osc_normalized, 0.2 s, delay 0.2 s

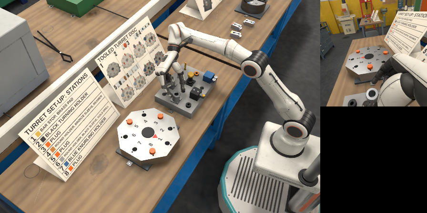R 652 63 113, -55 35 -75, 54 84 0, 32, tips 22 29 177, 22 104 178, 9 62 105, -14 57 94, -30 56 85. Base. Camera 329 1000 1223, 25 -57 -78, -92 -40 -1

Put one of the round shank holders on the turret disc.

[-0.002, 0.005, -0.043, 0.000, 0.000, 0.000, 0.52, 0.000, 0.000, 0.000, 0.000, 0.000, 0.000, 0.000, 0.000, 0.000, 0.000, 0.000, 0.000, 0.000, 0.000, 0.000, 0.000, 0.000, 0.000]
